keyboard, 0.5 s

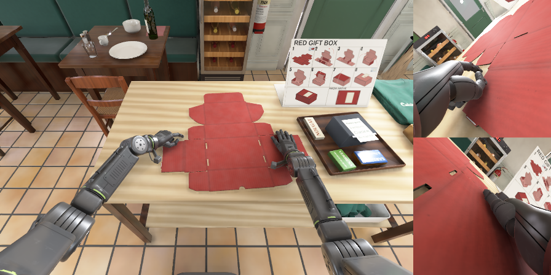R 313 682 488, 3 93 36, 7 -36 93, 25, tips 47 87 62, 23 120 79, 4 130 84, -15 123 81, -33 105 70. L -141 651 495, 23 95 22, -53 31 -79, 0, tips 27 -66 79, 24 -94 101, 4 -34 54, -9 -32 50, -18 -32 46. Base. Head 0 50. Camera 1418, 0 77 64, 100 0 0

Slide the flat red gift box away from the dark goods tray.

R> a21 r1 s28 x2 thumb -1 0 0 index 0 0 1 middle 0 0 -3 ring -1 -2 3 little 0 -1 1 L> d4 r2 s23 index 0 1 0
